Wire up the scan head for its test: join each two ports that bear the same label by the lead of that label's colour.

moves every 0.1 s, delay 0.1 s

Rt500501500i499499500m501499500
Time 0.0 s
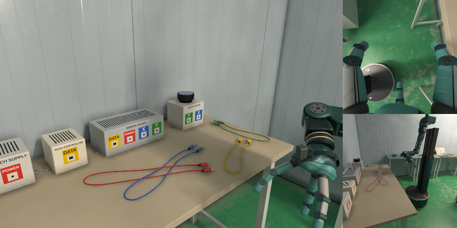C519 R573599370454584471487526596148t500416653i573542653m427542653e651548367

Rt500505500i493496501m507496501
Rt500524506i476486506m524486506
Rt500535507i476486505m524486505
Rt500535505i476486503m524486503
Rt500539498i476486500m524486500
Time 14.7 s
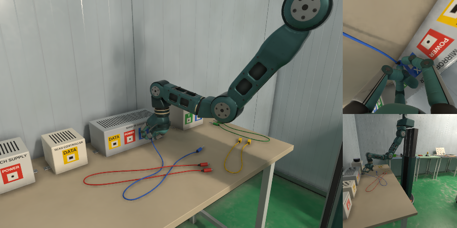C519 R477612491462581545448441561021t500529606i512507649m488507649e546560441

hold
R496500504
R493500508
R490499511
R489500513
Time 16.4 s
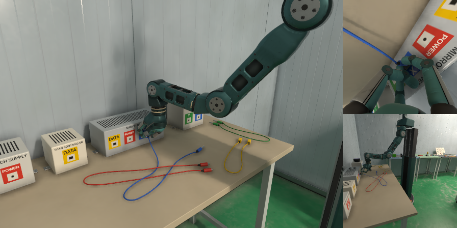C519 R474612495462581545448441561021t500530606i511507649m488507649e542557444

Rt500499499
Ri509505498m491505498
R500499500i512507501m489506501
Rt500500501i505503504m496502504
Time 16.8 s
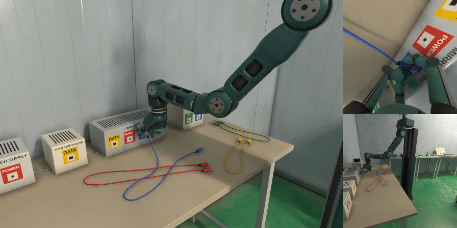C519 R474612495462581545448441561031t500529605i518510647m481511647e542557444

Ri501501504m500500504
Rt500501502i497498504m503498504
hold
hold
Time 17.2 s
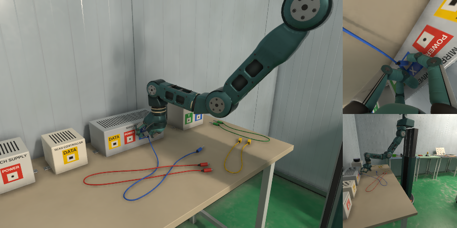C519 R474612495462581545448441561037t500529606i522513651m478513652e542557444

hold
hold
R505486495
R511472490501501501500
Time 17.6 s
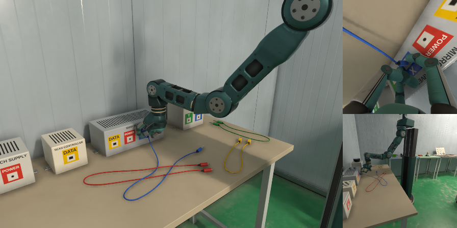C519 R474611495462581545448441561035t500530607i521512652m479512652e542557444

R521470487504510505500
R531475485507520509500
R537484485505527509500
R540493488502531508500
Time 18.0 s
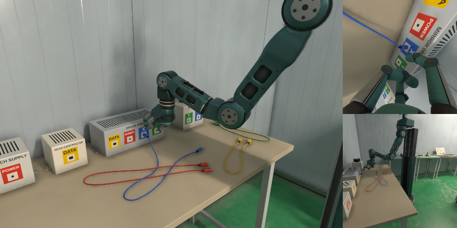C519 R487598489467573559471432568035t500530607i521512652m479512652e554566435

R539499490499532506500
R537500491498532505500
R536501492497533505500
R536502493496533505500
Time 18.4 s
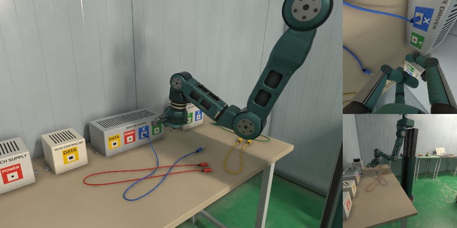C519 R503598486489573568507433574035t500530607i521512652m479512652e562570430

R537505493494532503500
R538510493493531501500
R534517495491527499500
R526522497490521497500
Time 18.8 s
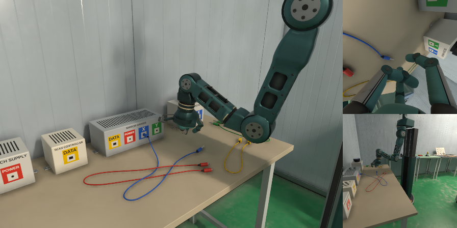C519 R520601483517579559544440567035t500530607i521512652m479512652e568571427

R518521498492513496500
R510516499494505496500
R505509499496501497500
hold
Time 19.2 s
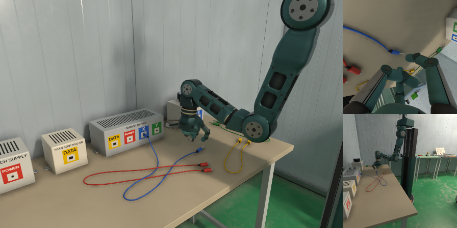C519 R527610482530584546551445566035t500530607i521512652m479512652e569572429

hold
hold
hold
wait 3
R500512501499500500500
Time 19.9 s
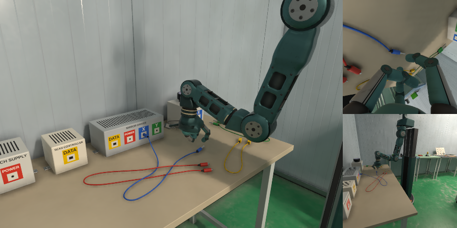C519 R527610482530584545551445566035t500530607i521512652m479512652e569571429

R500523501498499499500
R500526501498499499500
R500523501
R500516500
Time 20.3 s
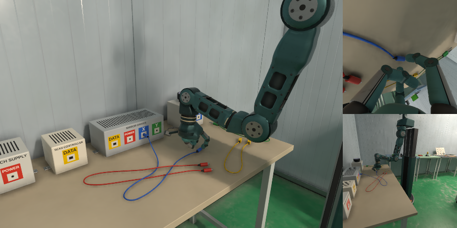C519 R527620482531584544550446568035t500530607i521512652m479512652e569572429

R500509500
hold
hold
hold
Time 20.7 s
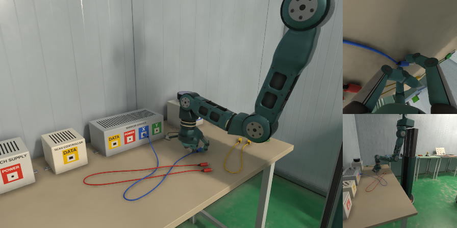C519 R527622482531584544550446568035t500530607i521512652m479512652e570572428

Ri492495500m509495500
Ri482490492m519489491
Ri480489489m520489489
Ri481489488m520489488
R500501500i481489487m519489487
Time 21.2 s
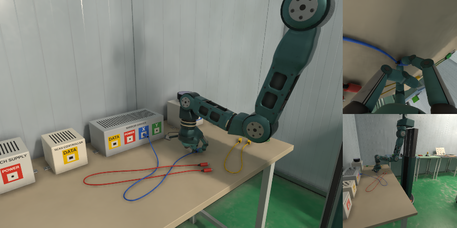C519 R527622482531584544550446568021t500530607i512507649m488507650e570572428

Ri481489487m519489487
hold
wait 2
Rt500500499
hold
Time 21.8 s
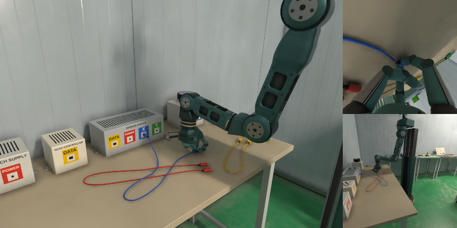C519 R527622482531584544550446568021t500530606i511507649m488507650e570572428

hold
R500486500
R501470500501498500500
R503458504507492504500
R508455511514486507500
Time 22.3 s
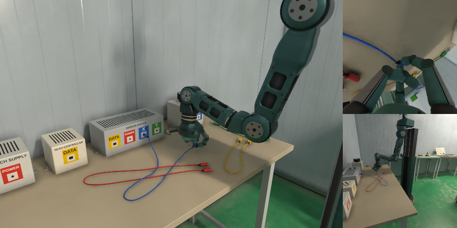C519 R527614482528584546548446569021t500530606i511507649m488507650e570572429

R515461523516480506500
R521472536515475502500
R523486545512473497500
R524496548508472493500
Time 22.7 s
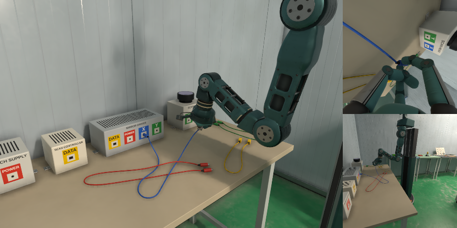C519 R535598497501571570526432569021t500530606i511507649m488507650e578573424

R523500549506471490500
R523501549505471490500
R523500549503471490500
R524500549501471490500
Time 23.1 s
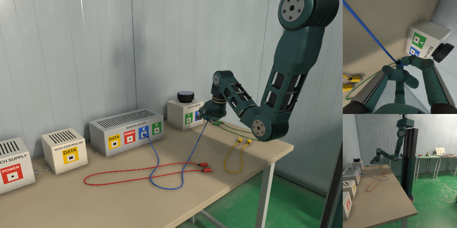C519 R544598519479568570486427567021t500530606i511507649m488507650e578572434

R524504551497471490500
R522509551492473491500
R517513542487480492500
R512515530486487493500
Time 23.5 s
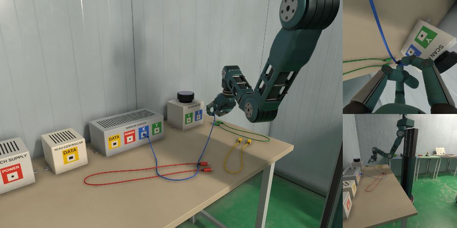C519 R553601538465576554455435561021t500530606i511507649m488507650e577566452

R507515518490493495500
R505513509495497498500
R502508503
hold
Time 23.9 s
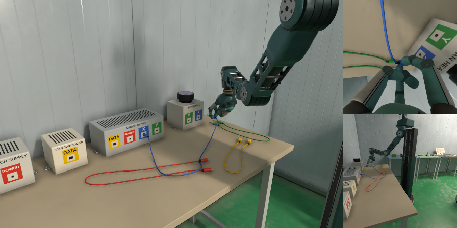C519 R556608545464584540445446564021t500530606i511507649m488507650e577556468

hold
hold
hold
hold
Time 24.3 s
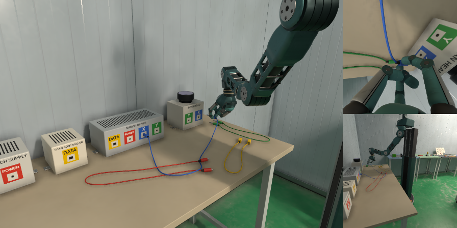C519 R556608545465584540445446564021t500530606i511507649m488507650e577556468

hold
hold
hold
hold
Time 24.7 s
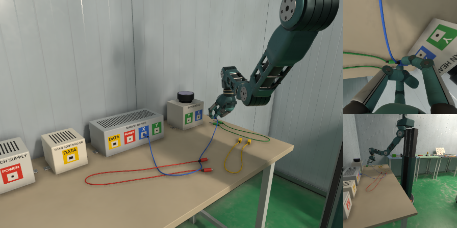C519 R556608545465584541445446564021t500530606i511507649m488507650e577556468

hold
hold
hold
hold
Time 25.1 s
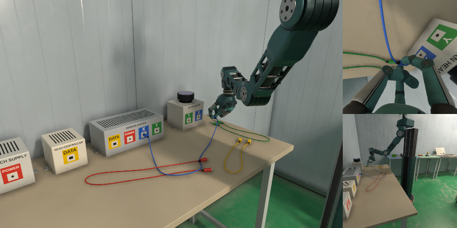C519 R556608545465584541445446564021t500530606i511507649m488507650e577556468

hold
hold
hold
hold
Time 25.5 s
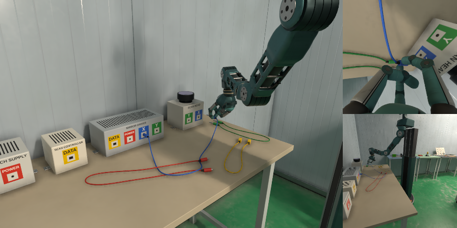C519 R556608545465584541445446564021t500530606i511507649m488507650e577556468

hold
hold
hold
hold
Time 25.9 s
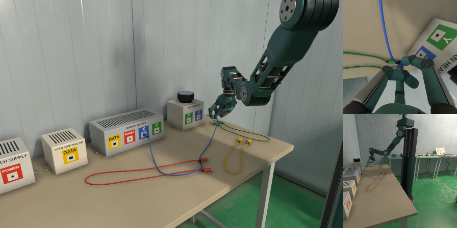C519 R556608545465584541445446564021t500530606i511507649m488507650e577556468

R495502498
R489505496500500499500
R486507495
R485507496
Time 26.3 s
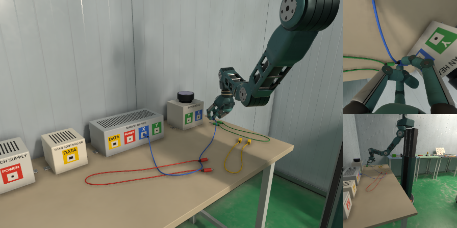C519 R552610544465585541445447564021t500530606i511507649m488507650e575557467

R486505499
R490503503
R493501505
R494500506
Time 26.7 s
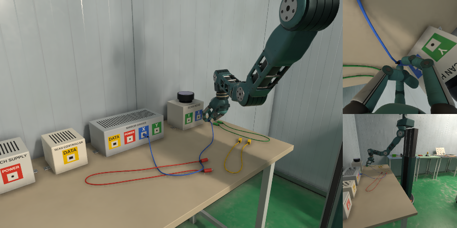C519 R548611544465585541445447564021t500530606i511507649m488507650e573556468

R494500506
R494499506
R495499506
R496500506
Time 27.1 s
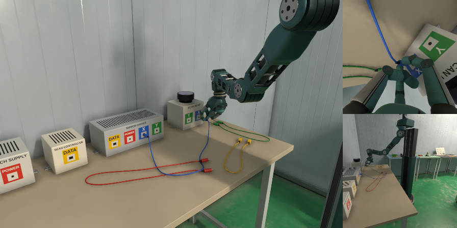C519 R545611547465585540445447564021t500530606i511507649m488507650e571553470

R497500504
hold
hold
hold
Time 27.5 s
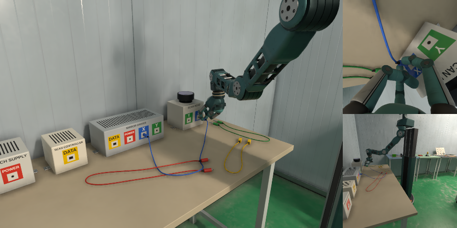C519 R544611548465585540445447564021t500530606i511507649m488507650e571552472

hold
hold
R496500504
R493500509
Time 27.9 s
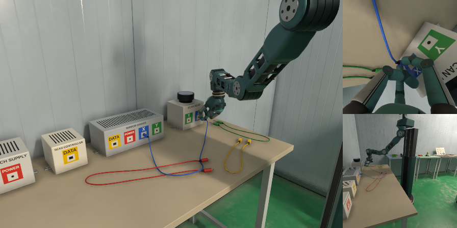C519 R544612548465585540445447564021t500530606i511507649m488507650e571552472

R491499512
R489499513
R488499514501500500500
R487500516
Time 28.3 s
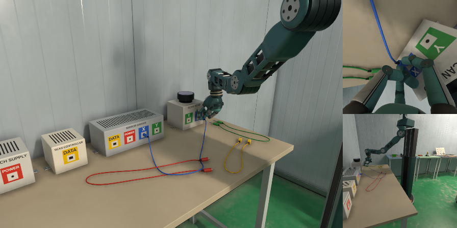C519 R542612551466585540445448565021t500530606i511507649m489507649e569547476

R490501512
R493500507
R497499503
R501499498
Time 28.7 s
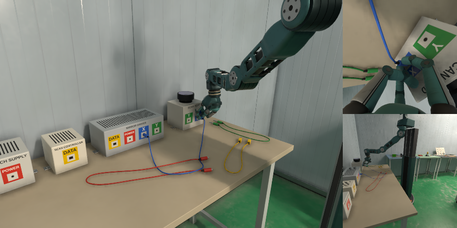C519 R540612553466585540445448565021t500530606i511507649m489507649e567544479

R501499498t500499499
hold
hold
hold
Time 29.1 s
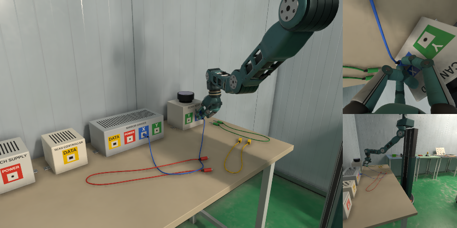C519 R540612552466585541445447564021t500529605i511507649m488507649e568547477

Rt500501501i498499497m502499497
Ri509505498m491505498
hold
Ri509505498m491505498
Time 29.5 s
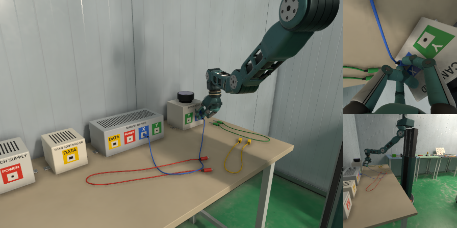C519 R540611552466585541445447564026t500530606i514508647m485509648e568547477

Ri508504502m492505501
Ri503502504m497502504
Rt500499499i499500504m501499504
Ri498499504m503498504
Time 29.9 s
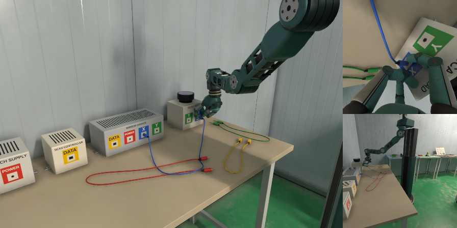C519 R540611552466585541445447564039t500530606i523513650m477514650e568547477

hold
hold
Rt500500501
hold
R501498499
